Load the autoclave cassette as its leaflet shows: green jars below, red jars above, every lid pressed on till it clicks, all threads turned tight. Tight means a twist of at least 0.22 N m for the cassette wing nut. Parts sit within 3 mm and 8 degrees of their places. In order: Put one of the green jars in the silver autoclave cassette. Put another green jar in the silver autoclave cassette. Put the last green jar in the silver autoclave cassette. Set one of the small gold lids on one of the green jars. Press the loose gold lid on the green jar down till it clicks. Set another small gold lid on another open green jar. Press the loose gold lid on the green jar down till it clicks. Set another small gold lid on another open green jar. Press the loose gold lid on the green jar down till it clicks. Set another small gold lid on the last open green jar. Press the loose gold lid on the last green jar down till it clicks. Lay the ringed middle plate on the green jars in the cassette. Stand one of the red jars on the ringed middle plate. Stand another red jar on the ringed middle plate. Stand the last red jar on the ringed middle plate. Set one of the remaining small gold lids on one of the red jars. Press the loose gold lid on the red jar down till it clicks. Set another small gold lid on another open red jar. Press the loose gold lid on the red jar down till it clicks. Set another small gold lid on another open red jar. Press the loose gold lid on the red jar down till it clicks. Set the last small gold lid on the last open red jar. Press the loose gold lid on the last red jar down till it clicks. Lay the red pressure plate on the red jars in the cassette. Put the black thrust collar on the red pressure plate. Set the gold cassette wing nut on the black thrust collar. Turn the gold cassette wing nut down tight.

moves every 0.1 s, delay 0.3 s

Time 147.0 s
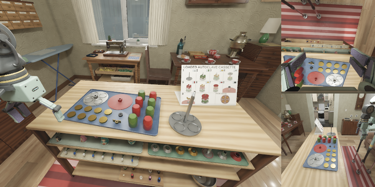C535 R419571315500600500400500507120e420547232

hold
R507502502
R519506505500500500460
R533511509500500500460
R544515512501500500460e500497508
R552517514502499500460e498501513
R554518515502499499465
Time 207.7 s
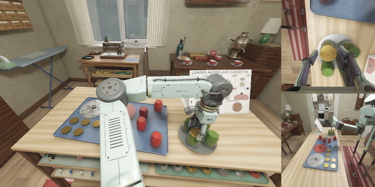C535 R567611335500600500504500600062e477557329

R500499500
R500500500500500500468
hold
hold
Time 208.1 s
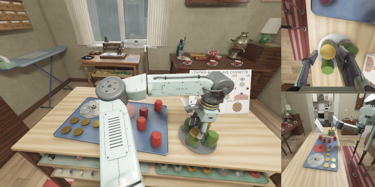C535 R567610335500600500503500600062e477556329

hold
hold
hold
hold
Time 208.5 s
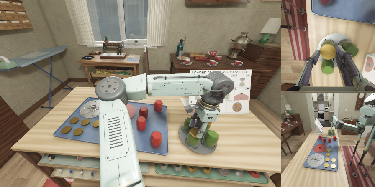C535 R567610335500600500503500600041e477556329

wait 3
R500503500
R500507500
R500509500
R500510500
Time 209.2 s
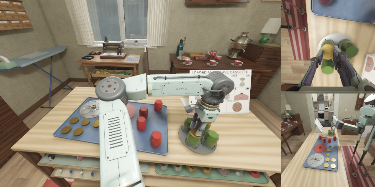C535 R567610335500600500503500600030e477556329

R500515501
R501518501
R500518501
hold
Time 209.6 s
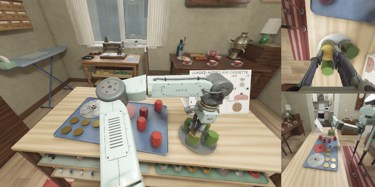C535 R567612336500600501503499600030e477557329

hold
R500504501e499498499
R498490500e498492497
R492476500e493489494
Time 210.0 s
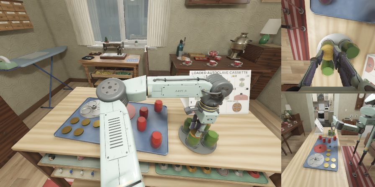C535 R567612336500600501504499600030e477557330

R483467500500500500533e486487491
R469473505e473493488
R454482510500501500500e460498483
R444489512e452505479
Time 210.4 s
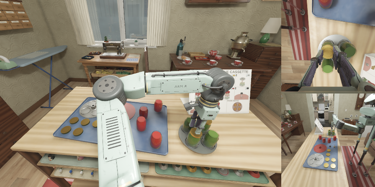C535 R563603335500600500503500600031e474553327

R439494513499501500500e451510476
R438501514499502501500e453514474
R437505515500502501500e455512470
R437508515500502501500e458501463
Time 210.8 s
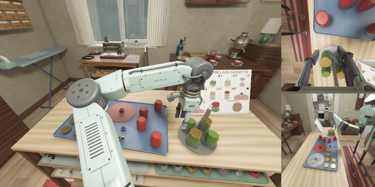C535 R541597340501600500505500600062e455555318

R439510514500502500500e463502463
R440513515500502501500e467513468
R439516516500502501500e471508466
R440518515500503501500e476501465
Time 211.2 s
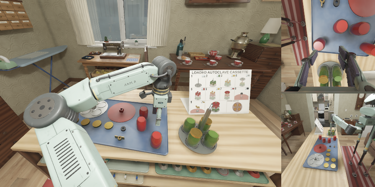C535 R514600346501600500508500600063e436558303

R441517514e479506469
R442518515500502500500e482514475
R441519516500502500500e485517479
R439520515500502501500e487516480
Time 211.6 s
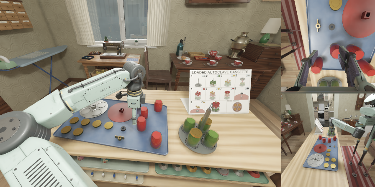C535 R488607352500600500511500599063e425562289

R442519514501502501500e490513483
R443520515501502501500e493514489
R443521516e495514493
R446521514500501501500e496513494
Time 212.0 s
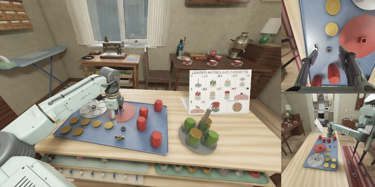C535 R462616359501600500515500599063e419569280

R451519513e498511498
R463514510e499507499
R476510507e500504501
R489504504
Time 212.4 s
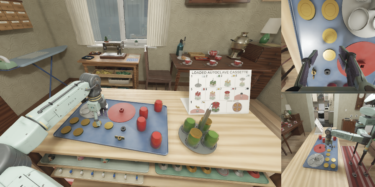C535 R438625365501600499517501599063e418575278

R497501502
hold
hold
R501506501
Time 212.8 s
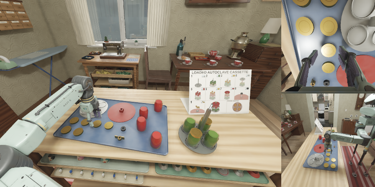C535 R431627366500600499517501599063e418576278

R501513501
R501516500
R501514500
R500510500
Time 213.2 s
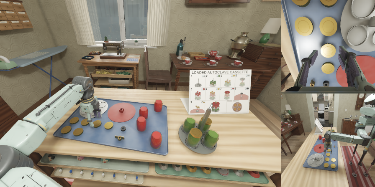C535 R432630367500600500516500599063e418577278

R500506500
R500503500
hold
R500500500500500500460
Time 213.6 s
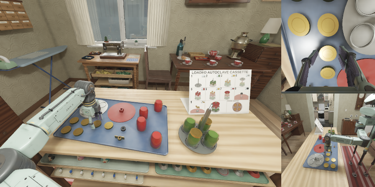C535 R432635367500600500516500599063e417580278

R500500500500500500460
R500500500500500500460
R500500500500500500460
R500500500500500500490
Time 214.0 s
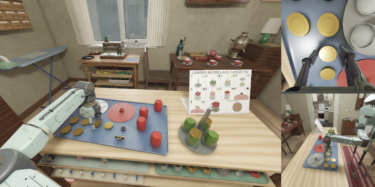C535 R432635367500600500516500599055e417580278

R500500500500500500490
R500500500500500500490
hold
hold
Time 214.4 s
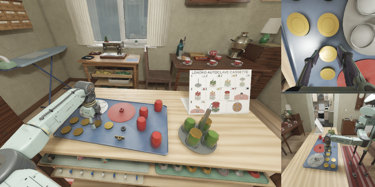C535 R432635367500600500516500599052e417580278

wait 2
R500488500
R502476500e501486500
R510469499e502481501
R520468498e503482503
R534470497e504484505
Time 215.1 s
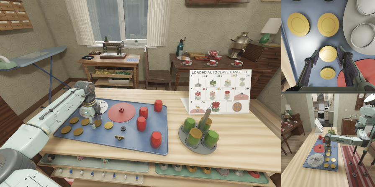C535 R432631367500600500516500599052e418577278

R546473496e506486510
R555476496e508487514
R556480495e509487515
R559483495e511487518
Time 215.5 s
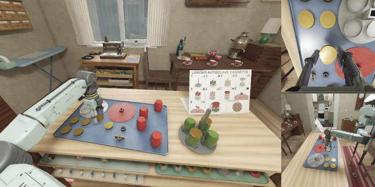C535 R443618366500600500516500599052e419570280

R559487495500500499500e512489519
R561489495e515490523
R559491495e518491526
R559492495e520491527
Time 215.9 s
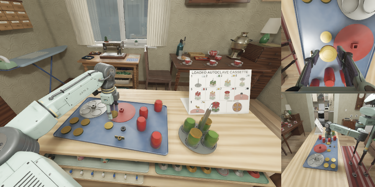C535 R468610364499600500516500599052e424564288

R561494495e524490529
R561496495e527492530
R560496495e530492530
R561496495e533491530
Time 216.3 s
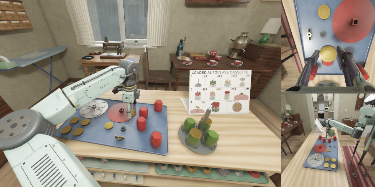C535 R494606361500600500516500599052e433560300

R561497495e536491529
R561497495e539492528
R560498495e541493526
R561497495e545494525
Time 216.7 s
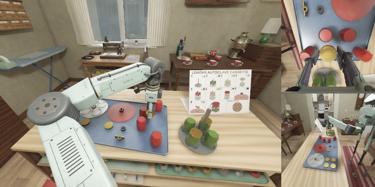C535 R520604359500600500516500599052e447556313

R560497495e545494521
R556497495e545495518
R549497496e541497514
R538498497e532498509
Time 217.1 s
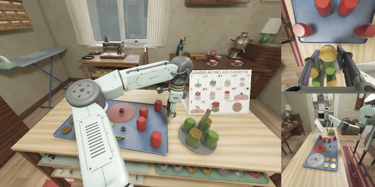C535 R547603357499600500516500599052e467553324

R525499498
R513499499
hold
hold
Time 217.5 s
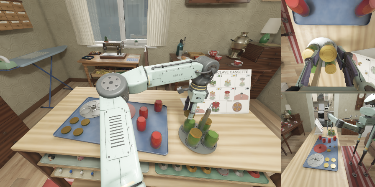C535 R566602356500600500516500599052e482551328

hold
hold
hold
R500509499
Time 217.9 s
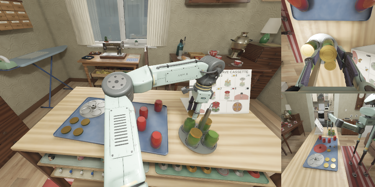C535 R568602355500600500516500599052e482551329

R500517499
R500519500
R500516501
R500514500e498504501
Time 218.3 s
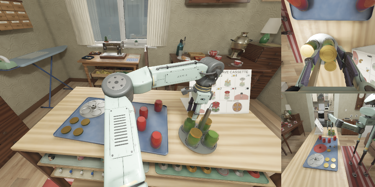C535 R568606355500600500516500599052e482553329

R500510500
R500506500
R500504500
hold
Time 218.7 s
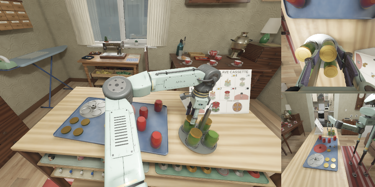C535 R568612355500600500516500599052e481556330

hold
hold
R500500500500500500510
R500500500500500500509
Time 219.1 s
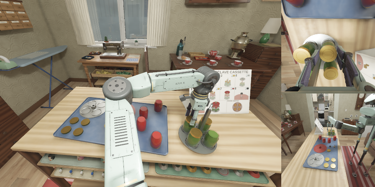C535 R568613355500600500516500599052e481556330

hold
hold
hold
hold
R500498500
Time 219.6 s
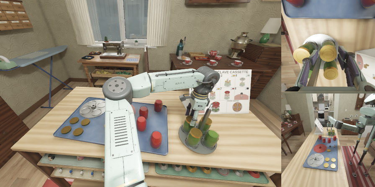C535 R568613355500600500516500599061e481556330

R500495500
R500493500
R500493500
R500495500
hold
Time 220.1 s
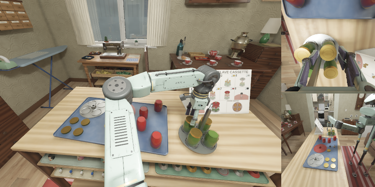C535 R568611355500600500516500599061e481556330

hold
R500500500500500500469
hold
hold
hold
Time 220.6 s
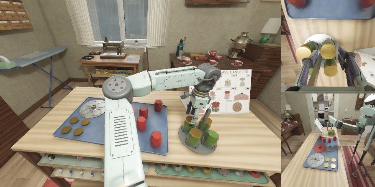C535 R568610355500600500516500599061e482555330

hold
hold
hold
hold
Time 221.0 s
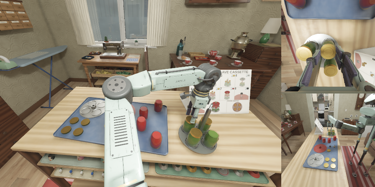C535 R568610355500600500516500599037e482555330

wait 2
R500504500
R500507500
R500510501
R500511501
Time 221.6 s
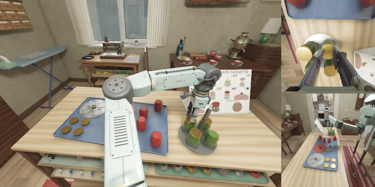C535 R568610355500600500516500599030e482556330

R500515501e500503501
R501519501
hold
R500519502
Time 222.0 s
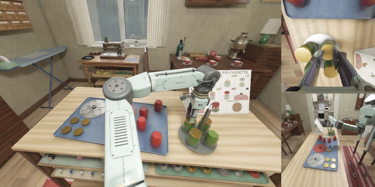C535 R569612356501600501516499599030e482556331

hold
hold
R500505501
R498491500
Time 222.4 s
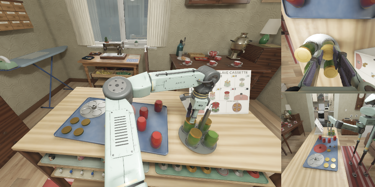C534 R569612356501600501516499599030e482556331

R493477500e495488495
R486467501500499500533e491483492
R472470505500496500500e480486489
R459479511500491500500e469490486
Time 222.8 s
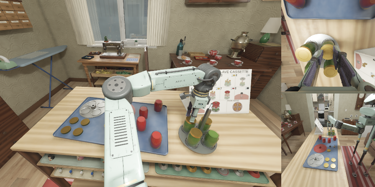C535 R567607355500600500516500599030e481554329

R450487512500485500500e464493484
R446491512500481500500e461495481
R446496511499479500500e463497480
R446499510499477500500e465497478
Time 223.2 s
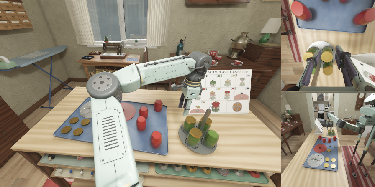C535 R551597359500600500503500600054e469549323

R447502507500476501500e466499477
R448505504500476501500e468498475
R448508502500475501500e469499474
R448510500500474500500e470501473
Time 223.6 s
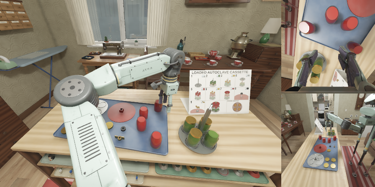C535 R527596363501600500470500595063e452548313

R449512499500474500500e471503472
R449515498499474500500e474503472
R450516499499475500500e477504473
R449518499500475501500e479505474
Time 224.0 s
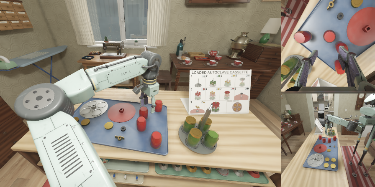C535 R505600363501600501436500577063e439549301

R451520500500476501500e481507476
R450523500500477500500e483508477
R449526500500478500500e484510478
R451528500500480501500e485512480
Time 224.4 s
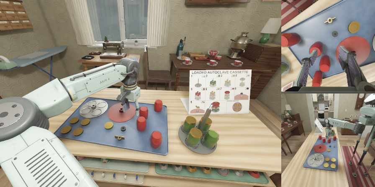C535 R483608363500600500412500548063e430551290

R455529500500485501500e487513483
R460528499500491500500e489514486
R469523499e492511489
R479516499e495509494
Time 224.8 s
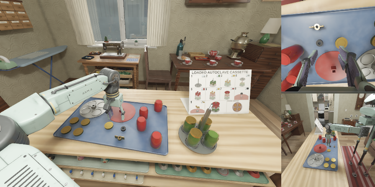C535 R462620363500600500402500520063e423557281

R490508499
hold
R500500500
hold
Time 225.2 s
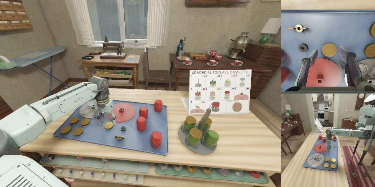C535 R452627362501600500401501517063e420561278

R500501500
R499506501
R499512501500499500500
R500515501
R500514500
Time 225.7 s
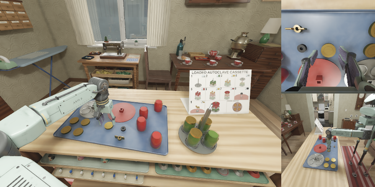C535 R452629362500600500401500517063e420561278

R500509500
R500506500
R500503500
hold
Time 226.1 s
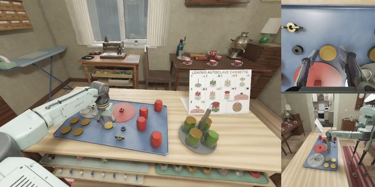C535 R451634363500600500401500516063e420564278

R500500500500500500460
R500500500500500500460
R500500500500500500460
R500500500500500500460
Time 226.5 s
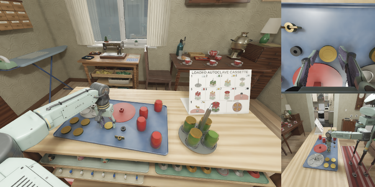C535 R451635363500600500401500516062e419565278

R500500500500500500490
R500500500500500500490
R500500500500500500490
hold
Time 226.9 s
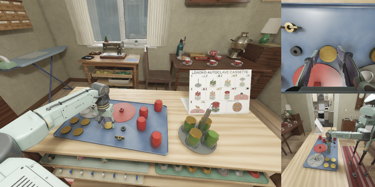C535 R451635362500600500401500516052e419565278

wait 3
R500488500e502490499
R502476499
R510469497
R519468494
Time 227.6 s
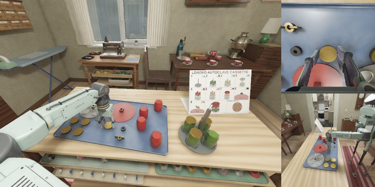C535 R452635362500600500401500516052e420563278

R532468489e506481500
R544471485
R550475483500499500500e506494509
R553478482e506497512
